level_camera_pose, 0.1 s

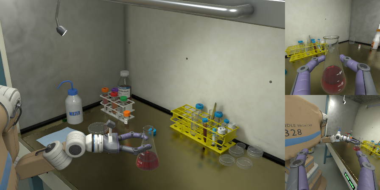R -120 470 411, -36 13 92, 92 -11 38, 126, tips 0 -74 146, 0 74 147. L 18 569 875, 98 7 16, 16 0 -99, 35, tips 0 25 145, 0 -26 145. Camera 697, 0 41 91, 100 -1 0
R470618353464513592592489538126t500500500i500500500 L504642469598507516516500401035t500500500i500500500

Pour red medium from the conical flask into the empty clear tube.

L505641470598507516516500401021t500467484i500547475
